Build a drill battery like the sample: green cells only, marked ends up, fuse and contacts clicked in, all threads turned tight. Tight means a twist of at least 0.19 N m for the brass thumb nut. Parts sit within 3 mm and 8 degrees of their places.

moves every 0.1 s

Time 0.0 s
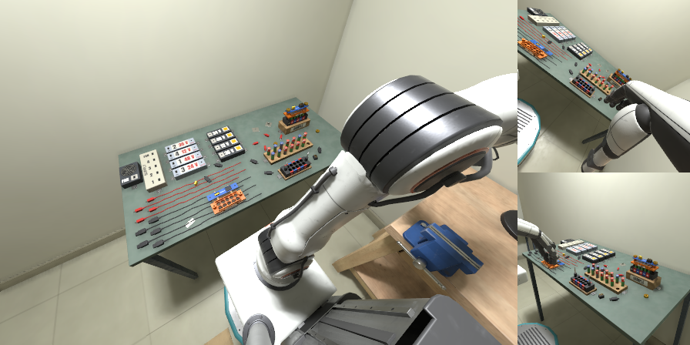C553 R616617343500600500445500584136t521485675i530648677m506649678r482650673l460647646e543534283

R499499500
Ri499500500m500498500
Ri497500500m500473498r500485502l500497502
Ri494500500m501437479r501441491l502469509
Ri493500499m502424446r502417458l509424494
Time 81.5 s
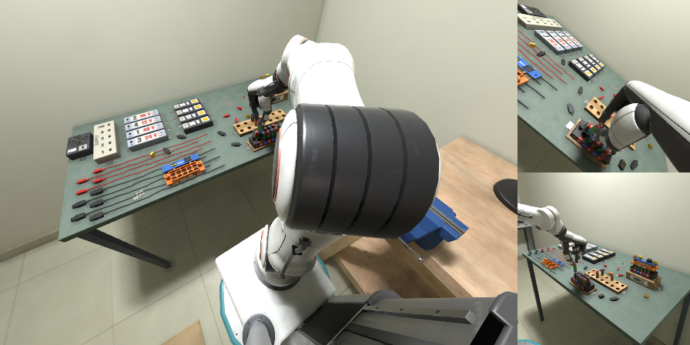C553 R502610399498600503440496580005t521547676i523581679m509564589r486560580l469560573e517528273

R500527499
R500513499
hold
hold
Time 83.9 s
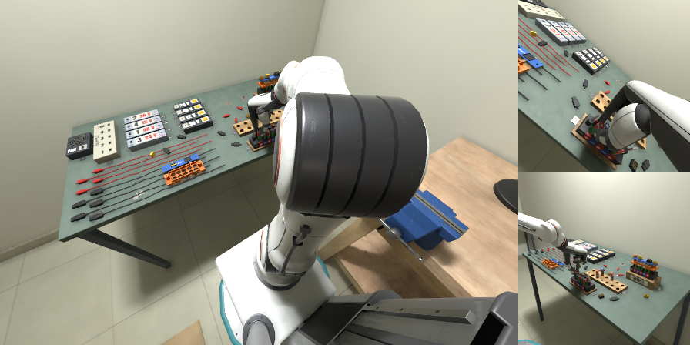C553 R502622399498600503440496580005t521546676i523580678m509564589r486560580l469560573e517528276

R500499500t500499500i500501500
R500497500t500499500i500502500
R499488499t500498500i500502500
R497479498t500498500i499503500
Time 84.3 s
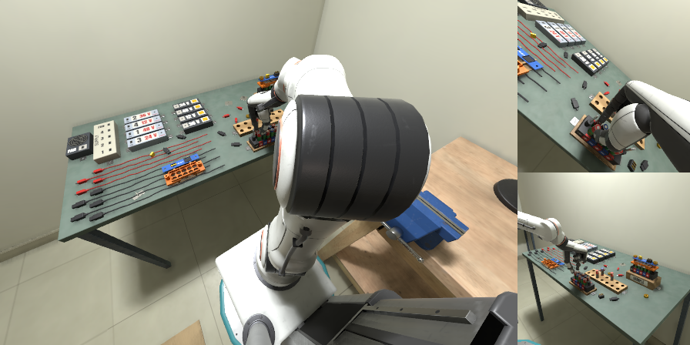C553 R501618399498600504440496580009t521544677i523583679m509564589r486560580l469560573e517528275

R490480493t500493500i498510500m500500503r500498503l500499502
R480489488t501488500i499515500m500498509r500498509l501497507
R470498482500501500500t500485500i499518500m500499506r500498508l500498504
R462506478500502500500t500483500i500517500m499498509l501498506
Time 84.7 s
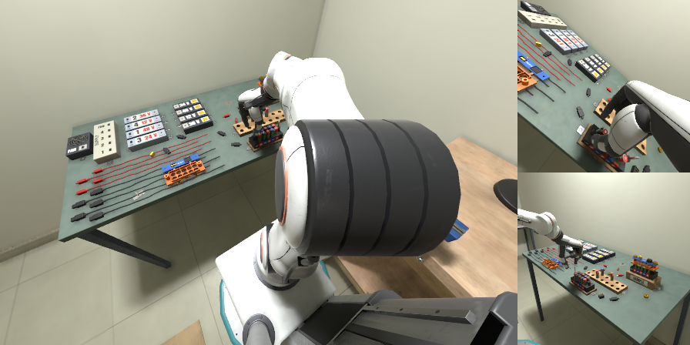C553 R491615393498600503441496580031t521529677i521601679m509563597r486558588l469557578e517529268

R458510476500502500500t500483500i500517499m499501505r500500503l501499506
R457510475500502500500t500489500m500500503r500500503
R458510475t500496500m500499504r500500503
R457510474500501501500t501501500i500502500m500499504r500500503l501500501
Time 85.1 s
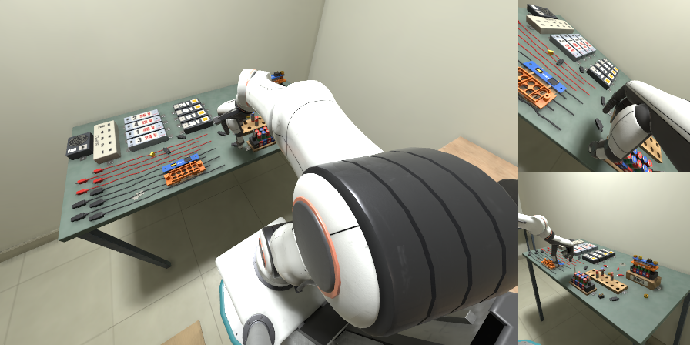C553 R473620383499600503443497582051t521516677i521615678m509562603r486557591l469556584e521530261

R457510474500502501500t500501500
R457509475t500501500r500500502
R457510475500502502500
R457510475500502502500
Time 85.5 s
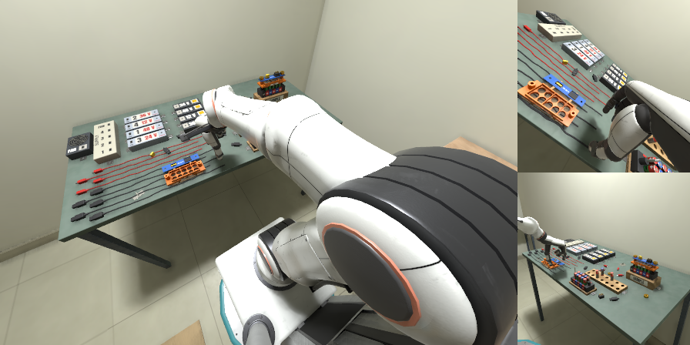C553 R454624372499600504446496584050t521518677i521615678m509562605r486557594l470556584e527531260

R458510475
R456511474499502501500
R457511475
R460509476500502501500
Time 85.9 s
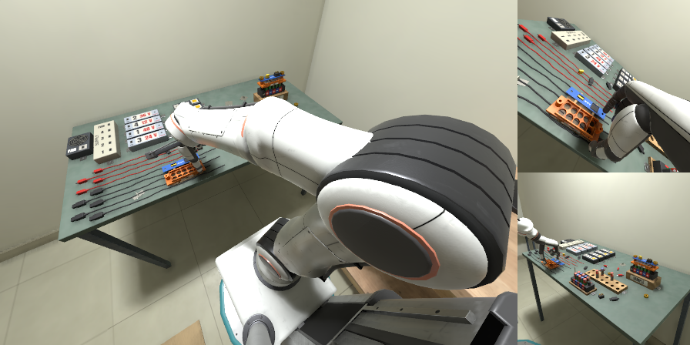C553 R437628363500600504447496585050t521518677i521615678m509562605r486557594l470556584e528530267

R466508480
R475506485
R487503492499501502500
hold
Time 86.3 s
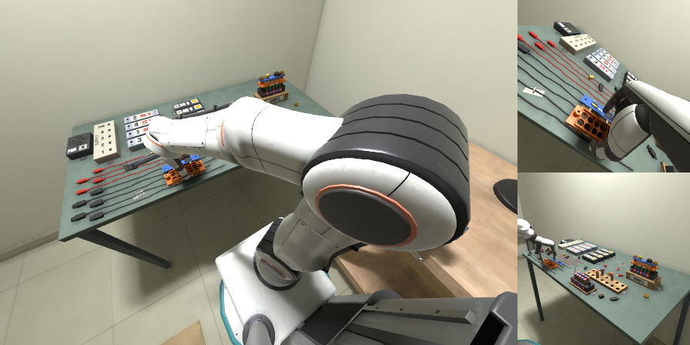C553 R426631356499600504449496586050t521518677i521615678m509562605r486557594l470556584e526529272

hold
hold
hold
hold
R501500501
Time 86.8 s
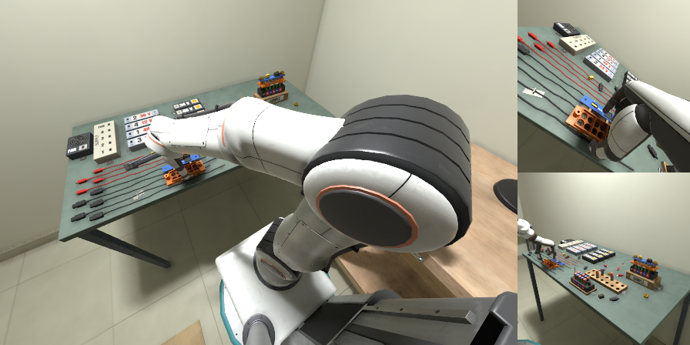C553 R426631356498600504449496586050t521518677i521615678m509562605r486557594l470556584e526529272

hold
R501500501
hold
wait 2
R499505501t500505500i500495500
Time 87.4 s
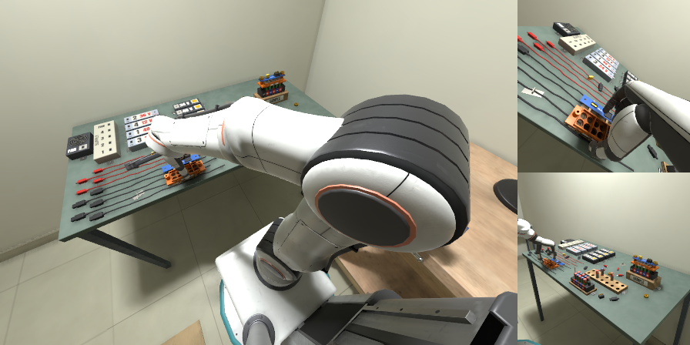C553 R426631356498600504449496586049t521518677i521615678m509562605r486557594l470556584e525529272

R499510501
R499512501t500505500i500495500
R500510500t500504500i500495500
R501507500t500504500i500495500
